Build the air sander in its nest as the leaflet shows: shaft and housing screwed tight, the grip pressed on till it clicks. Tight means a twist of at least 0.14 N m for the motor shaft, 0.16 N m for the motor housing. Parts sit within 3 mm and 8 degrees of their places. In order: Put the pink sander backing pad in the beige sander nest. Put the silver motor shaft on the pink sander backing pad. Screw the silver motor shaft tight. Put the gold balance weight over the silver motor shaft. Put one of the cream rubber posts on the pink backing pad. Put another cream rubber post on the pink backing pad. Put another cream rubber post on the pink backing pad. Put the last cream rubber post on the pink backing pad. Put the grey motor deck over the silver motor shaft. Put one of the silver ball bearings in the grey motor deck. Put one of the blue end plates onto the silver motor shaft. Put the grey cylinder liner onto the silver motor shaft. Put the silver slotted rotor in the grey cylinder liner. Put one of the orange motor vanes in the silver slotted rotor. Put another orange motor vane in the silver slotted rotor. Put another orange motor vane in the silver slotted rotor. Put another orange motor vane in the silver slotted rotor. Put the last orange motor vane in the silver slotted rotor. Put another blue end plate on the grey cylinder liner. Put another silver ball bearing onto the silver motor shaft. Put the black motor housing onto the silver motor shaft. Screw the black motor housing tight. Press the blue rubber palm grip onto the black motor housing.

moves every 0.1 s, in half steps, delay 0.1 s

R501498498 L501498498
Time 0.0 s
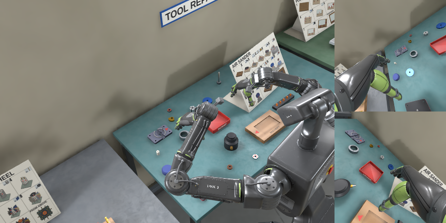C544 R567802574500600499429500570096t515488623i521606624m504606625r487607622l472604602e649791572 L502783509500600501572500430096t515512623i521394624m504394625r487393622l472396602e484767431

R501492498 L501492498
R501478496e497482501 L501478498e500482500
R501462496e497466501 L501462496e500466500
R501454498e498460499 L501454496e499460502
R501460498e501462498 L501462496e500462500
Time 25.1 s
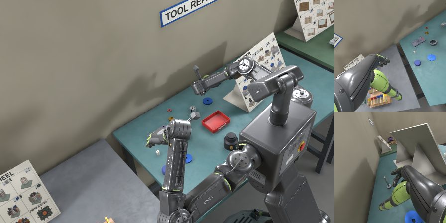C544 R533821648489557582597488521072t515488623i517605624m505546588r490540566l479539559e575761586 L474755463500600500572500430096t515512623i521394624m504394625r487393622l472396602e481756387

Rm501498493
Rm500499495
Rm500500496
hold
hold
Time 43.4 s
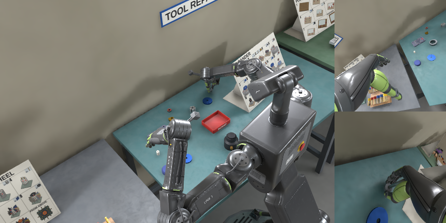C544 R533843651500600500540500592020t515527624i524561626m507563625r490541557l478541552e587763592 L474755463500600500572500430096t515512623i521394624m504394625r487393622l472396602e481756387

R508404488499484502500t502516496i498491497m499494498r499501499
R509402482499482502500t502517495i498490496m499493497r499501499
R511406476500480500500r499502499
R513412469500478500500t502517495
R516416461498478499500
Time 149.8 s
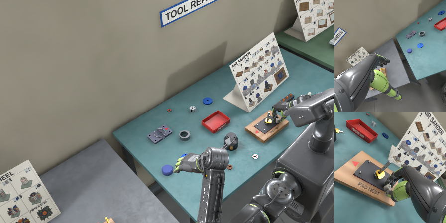C544 R616840571494600502442495581013t514530624i525559627m507557625r490543556l478542551e703764537 L500755431500600500570500429096t515512623i521394624m504394625r487393622l472396602e505756355

Rt501494500i499511499m500513500r500498506l500499503
Rt501499500i499506499m500507500r500500505l501498506
Rr500499503
R501498498i500499500r500500502l500500503
R501486498r500500502l500500502
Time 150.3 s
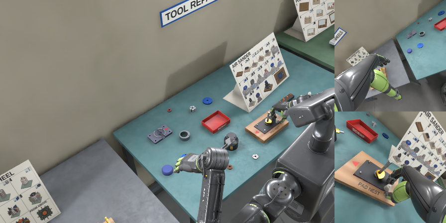C544 R616840571495600502441495581027t515526624i523568625m507568625r490541562l479540557e703764537 L500755431500600500570500429096t515512623i521394624m504394625r487393622l472396602e505756355

R501470498r500500502l500500502
R504462501r500500502
R508462507500502500500
R524468523500506500500r500500502l500499501
R540478542500510500500r500499501
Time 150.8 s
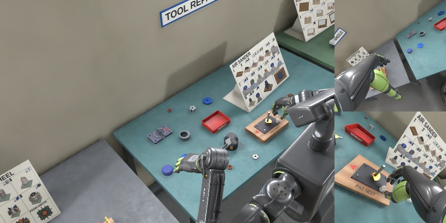C544 R617832572494600502442495582026t515526624i524568626m507568625r490541565l478540559e705764534 L500755431500600500571500429096t515512623i521394624m504394625r487393622l472396602e505756355

R558488559499518497500r500499501
R569496569497524497500e514508479
R573504575497526497500
R575510575498526495500
R569520569499524496500
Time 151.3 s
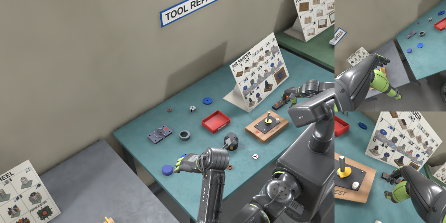C544 R636832591498600501461499592026t515526624i524568626m507568625r490540566l478539560e710765528 L500755431500600500571500429096t515512623i521394624m504394625r487393622l472396602e505756355

R557526561499520497500
R540530542499514497500
R523528525501508498500
R511518510
R502506501501502498500
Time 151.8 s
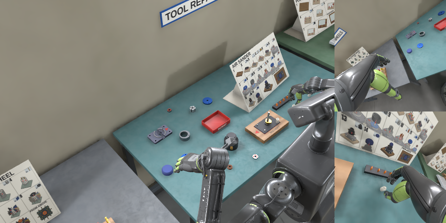C544 R646839602499600500472500596026t515526624i524568626m507568625r490540566l478539560e708764531 L500755431500600500570500429096t515512623i521394624m504394625r487393622l472396602e505756355

R498498499
hold
hold
hold
R500514500t500497500i500503500m500503500
R499532502
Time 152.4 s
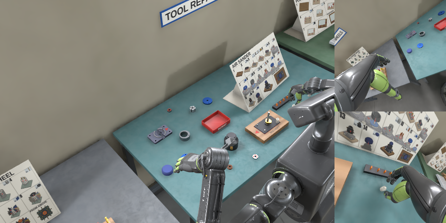C544 R646839602500600500473500596026t515526624i524568626m507568625r490540566l478539560e707764532 L500755431500600500571500429096t515512623i521394624m504394625r487393622l472396602e505756355

R499540504m500502500
R499536502500502500500
R500522500
hold
hold
